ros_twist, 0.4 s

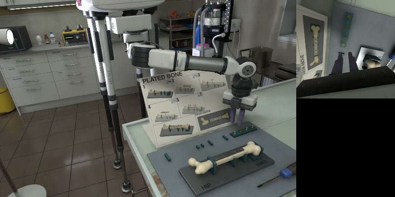R 798 178 95, 1 -1 -100, 94 35 0, 18. Base. Camera 1256 -398 552, -82 35 -45, 43 90 -7

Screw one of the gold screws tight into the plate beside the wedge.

twist: {linear: {x: -0.022, y: 0.035, z: -0.076}, angular: {x: 0.00, y: 0.01, z: 0.18}}
gripper: {position: 0.018}
cmd_vel: {linear: {x: 0.000, y: 0.000}, angular: {z: 0.000}}
